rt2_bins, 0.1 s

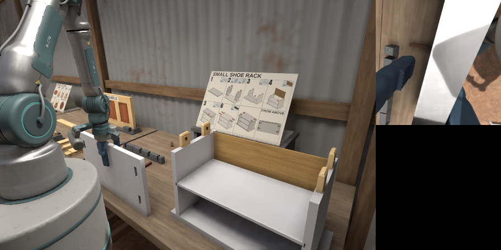R 344 51 933, 0 0 -100, -93 36 0, 40. Base. Camera -284 -555 1361, 88 34 -33, 34 -94 -5

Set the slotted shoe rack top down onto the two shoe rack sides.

0 128 128 128 128 128 130 255 128 128 128
